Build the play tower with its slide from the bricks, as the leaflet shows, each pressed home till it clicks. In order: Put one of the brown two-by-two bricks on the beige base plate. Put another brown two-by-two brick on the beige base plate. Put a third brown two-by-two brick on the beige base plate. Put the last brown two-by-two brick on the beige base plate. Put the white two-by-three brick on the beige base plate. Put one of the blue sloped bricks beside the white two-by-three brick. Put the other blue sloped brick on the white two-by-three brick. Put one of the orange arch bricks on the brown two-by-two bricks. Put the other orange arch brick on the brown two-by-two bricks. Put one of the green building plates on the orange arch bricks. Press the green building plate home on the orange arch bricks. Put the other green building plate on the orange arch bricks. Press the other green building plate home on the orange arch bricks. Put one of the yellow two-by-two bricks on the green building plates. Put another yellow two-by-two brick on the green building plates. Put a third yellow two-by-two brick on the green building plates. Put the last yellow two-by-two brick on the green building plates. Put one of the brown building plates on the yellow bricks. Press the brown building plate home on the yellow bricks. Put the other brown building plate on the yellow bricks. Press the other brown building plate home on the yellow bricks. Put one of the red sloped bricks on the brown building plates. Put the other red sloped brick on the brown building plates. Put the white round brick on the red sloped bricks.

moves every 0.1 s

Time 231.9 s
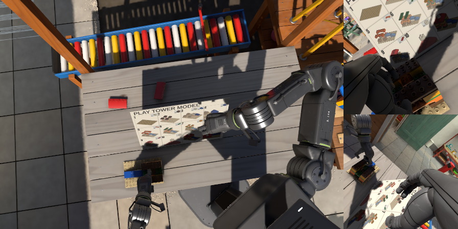C580 R538697273500600500401500486042t513512604i520567606m506566605r492534555l482533550e624672313 L482769222518598507515504401027t513488590i513433592m505463563r492466555l482467550e468695128

hold
hold
hold
hold
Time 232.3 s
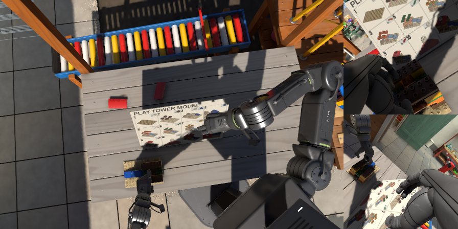C580 R538697273500600500401500486042t513512604i520567606m506566605r492534555l482533550e624672313 L481768222518598510516507401027t513488590i513433592m505463563r492466555l482467550e468695128

hold
hold
L502499500
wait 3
Lt502499501i500499500
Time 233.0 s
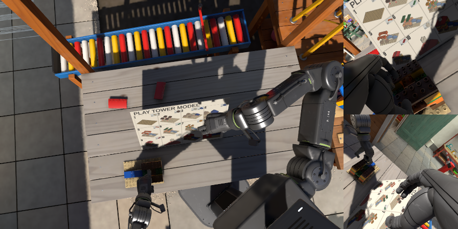C580 R538697273500600500401500486042t513512604i520567606m506566605r492534555l482533550e624672313 L482768222518598509516507401027t513488590i513433592m505463563r492466555l482467550e468695128

Lt519489504i500488504m499500510r500501503
Lt537472499i502469503m498483534r499497523l500501507
Lt542456487i505459496m498441540r496467544l495487530
Lt526446475i506461486m499414514r494422530l487454535
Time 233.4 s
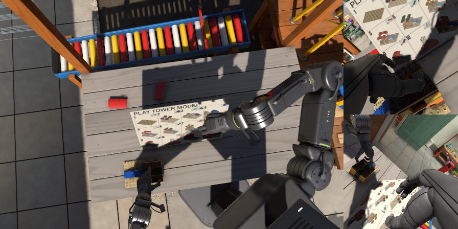C580 R538697273500600500401500486042t513512604i520567606m506566605r492534555l482533550e624672313 L482768222518598509516507401031t556456587i516396593m503428606r489452593l482464571e468695128

Lt500449470i507479489m500430491r495417502l483433514
Lt488467480i505490492l486445493
Lt489486491i503499498m500491493l495478490
Lt494501502i497513512m500511507r500499499l499494495
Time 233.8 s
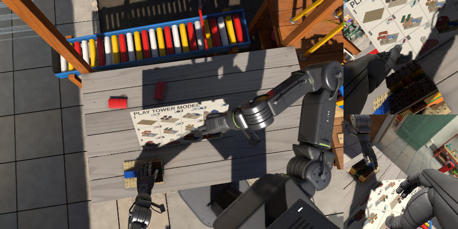C580 R538697273500600500401500486042t513512604i520567606m506566605r492534555l482533550e624672313 L482768222518598509516507401023t551415562i522382584m503376590r486380584l465403577e468695128

Lt495514510i492540524m500549515r501532516l501509506
Lt488527512i494565521m501579493r504571507l508540510
Lt478536505i497561510m502569464r505577476l514562489
Lt475534496i499536500m501537460r504550456l513551468
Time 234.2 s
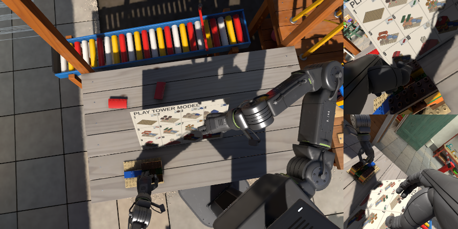C580 R538697273500600500401500486042t513512604i520567606m506566605r492534555l482533550e624672313 L482768222518598509516507401000t533445573i514449607m504460577r490459580l474457578e468695128

Lt482523495i500515497r502517468l511523467
Lt489512496i500508498m500501493r501503489l504504484
Lt496503499i500503499m500500497r501500495l501501495
L501502499t499501499i500503499r500500496l500500496
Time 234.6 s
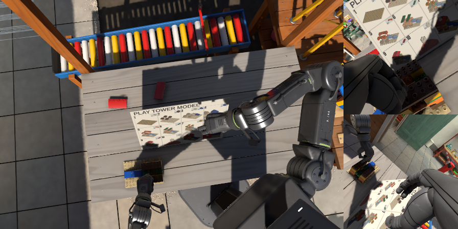C580 R538697273500600500401500486042t513512604i520567606m506566605r492534555l482533550e624672313 L482768222518598509516507401000t519462569i514459605m505463563r492466557l481468553e468695128

L501507499t499501499
L500513499
L500516499
L501517499
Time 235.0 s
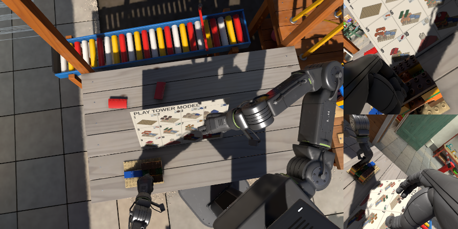C580 R538697273500600500401500486042t513512604i520567606m506566605r492534555l482533550e624672313 L481772222518598510516507402000t518463568i515461604m505463562r491466555l481468550e468697129

L501515499
L501516498500500500500
hold
hold
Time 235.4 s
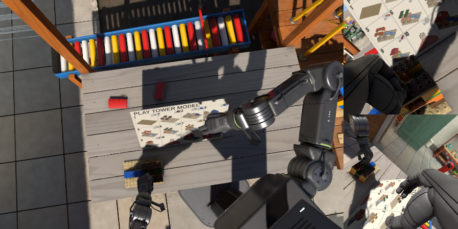C580 R539697273500600500401500486042t513512604i520567606m506566605r492534555l482533550e624672313 L481773223517598511516509402000t518463568i515463603m505463562r491466555l481468550e468698129

Li499496501
Li499495502
Li499494502
Ri500501499 Li499493502
Rt500492501i500511499m499506500r500500503 Li499493503
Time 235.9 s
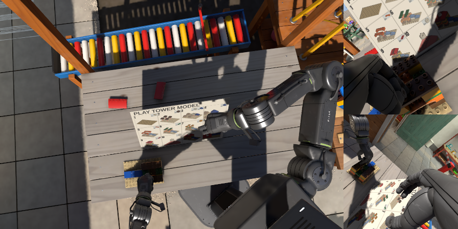C580 R539697273500600500401500486042t513512604i520567605m506566605r492534555l482533550e624672313 L481773223517598511516509402000t518463568i515463603m505463562r491466555l481468550e468698129

Rt499476498i500527494m499519498r499504520l501498508 Li499492503
Rt500465490i499536488m498534492r497530539l498512531 Li498491503
Rt499468486i498531486m498533489r497563534l494546536 Li499492503
Rt500479486r498567513l490568514
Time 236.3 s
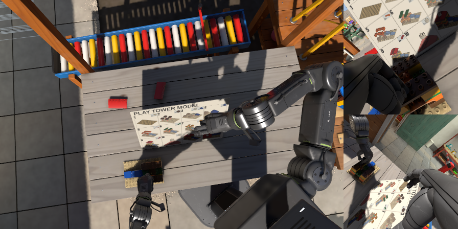C580 R539697273500600500401500486080t512478598i519603595m504598599r489561596l480545582e624672313 L481773222517598511516509402000t518463568i515463604m505463562r491466555l481468550e468698129

Rm499513492r501544496l492558490 Li499493502
Rr501517493l497530482 Li499492502
Rt501499499i500501499m500504497r501510494l501510489
Rl502504495 L502510497
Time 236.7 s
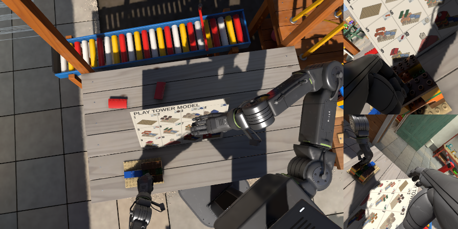C580 R539697273500600500401500486080t512469589i518610590m503610591r489606590l473603572e624672313 L481773223517598511516509402000t518463568i515462603m505463562r491466555l481468550e468698129

L502502496i498490503
Rl500501500 L502492497i499492503
Rl500501500 L503481500i498491503
L505471505500499500500i499496502
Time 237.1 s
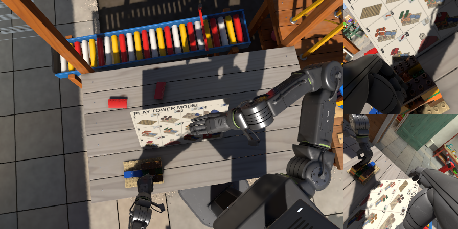C580 R538697273500600500401500486080t513469589i518610590m503611591r490611588l474605570e624672313 L481770222518598510516507402000t518463568i514454606m505463562r491466555l481468550e468696128

L509466509500497500500i500502500
L511465514500496500500
L512469515500495500500i501506498
L510476513500496500500
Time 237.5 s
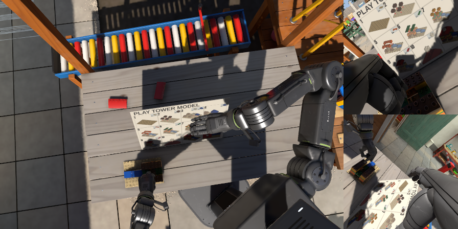C580 R538697273500600500401500486080t513469589i518610590m503611591r490611588l474605569e624672313 L485758226517598511520507402000t518463568i514457605m505463562r491466555l481468550e467694129

L506486507
L503494503i500502499
Li500502499
Li500502500
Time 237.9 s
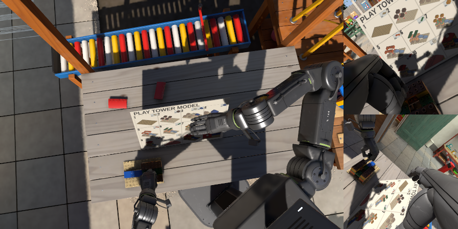C580 R538697273500600500401500486080t513469589i518610590m503611591r490611588l474605569e624672313 L486755229517598511522507403000t518463568i515461604m505463562r491466555l481468550e467695130

hold
hold
Li500499500
hold
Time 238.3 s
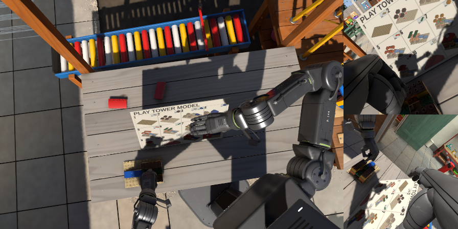C580 R538697273500600500401500486080t513469589i518610590m503611591r490611588l474605569e624672313 L486755229517598511522507403000t518463568i515461604m505463562r491466555l481468550e467695130

L501500500
Li500501500
hold
Li500501500
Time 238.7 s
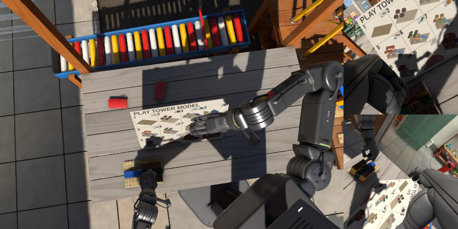C580 R538697273500600500401500486080t513469589i518610590m503611591r490611588l474605569e624672313 L486755229517598511522507403000t518463568i515461604m505463562r491466555l481468550e467695130

Li500499500
hold
B504503503
B513509509
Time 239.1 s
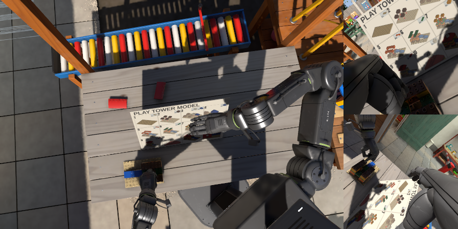C580 R537697273500600500401500486080t513469589i518610590m503611591r490611588l474605569e623672313 L485755228517598511523507403000t518463568i515462604m505463562r491466555l481468550e466695130

B524518516
B534525522
Li500499501 B541532528
B547536532
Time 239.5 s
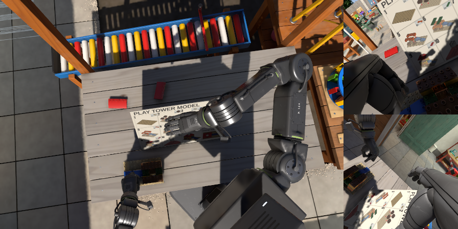C580 R512697273500600500402500479080t513469589i518610590m503611591r490611588l474605569e599672319 L463755225516598512530507405000t518463568i515461604m505463562r491466555l481468550e454695126

B550538534
Li499499501 B550538535
B548538534
B544535530
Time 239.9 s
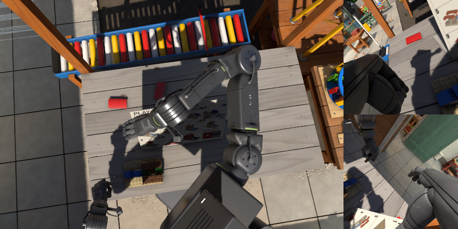C580 R478697271500600500405500469080t513469589i518610590m503611591r490611588l474605569e560672325 L434755218515598514539507408000t518463568i515461604m505463562r491466555l481468550e435695118

B538529526
B530522521
B521515514
B510507506
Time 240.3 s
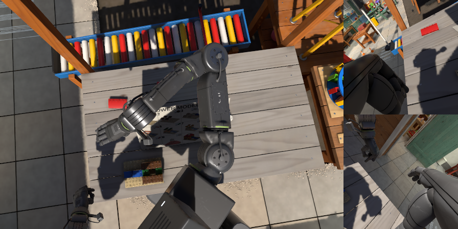C580 R459697267500600500407500464080t513469589i518610590m503611591r490611588l474605569e535672326 L418755212514598515544507410000t518463568i515461604m505463562r491466555l481468550e423695112

hold
hold
hold
hold
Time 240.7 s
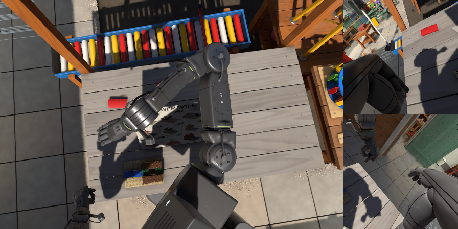C580 R460697267500600500407500464080t513469589i518610590m503611591r490611588l474605569e534672326 L420755213514598515544507410000t518463568i515461604m505463562r491466555l481468550e423695112

hold
hold
hold
hold
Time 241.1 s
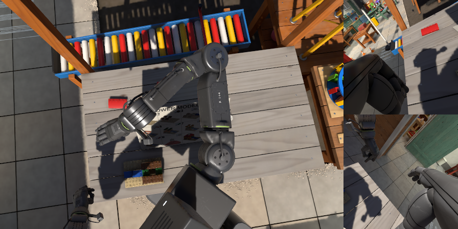C580 R460697267500600500407500464080t513469589i518610590m503611591r490611588l474605569e534672326 L419755213514598515544507410000t518463568i515461604m505463562r491466555l481468550e423695112

hold
hold
hold
R491509501500504501500t500504504i500496504m500495504r500496504l501497504
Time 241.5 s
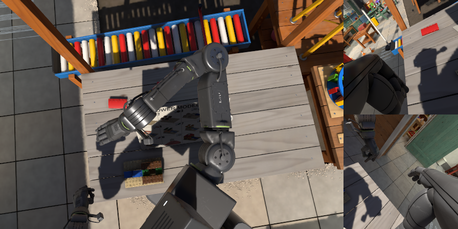C580 R459697268500600500407500464080t513469589i518610590m503611591r490611588l474605569e534672326 L419755213514598515544507410000t518463568i515461604m505463562r491466555l481468550e423695112

R480519502500508502500i500490508m500490508r500490508l502492509
R469529503500513503500i500494504m500495504r500495504l502493508
R462536504501517503500t500502502i500494504m500495504r500494504l501496504
R459541505503520504500t500502501m500497502
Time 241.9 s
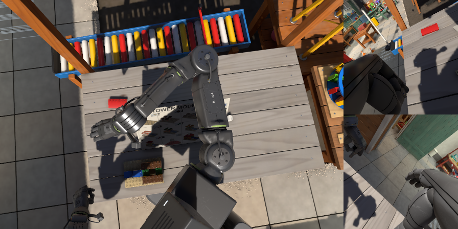C580 R448708269497600501402498480080t513473594i518602596m503603597r490603594l476598578e527676326 L419755213514598515544507410000t518463568i515461604m505463562r491466555l481468550e423695112

R458544507504522505500t500502501
R460546512505521506500t500503502l500501499
R464548519506519507500t500503502
R471549528507515508500t500502502e487527495
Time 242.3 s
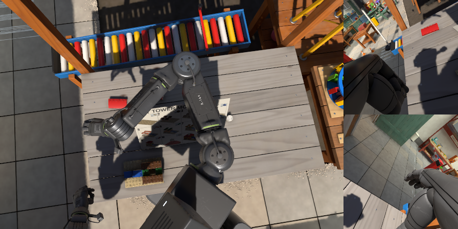C580 R433724274492599508400492504080t513477596i518600597m503601599r490601595l477597579e515684323 L419755212514598515544507410000t518463568i515461604m505463562r491466555l481468550e423695112

R477550535507512508500t500505502i500496502m500498501e498526498
R483549541505508507500t500501500i500500501m501500500
R487549544t499500500i500501500m500501500
R490548547499499499500t500499500m500501500
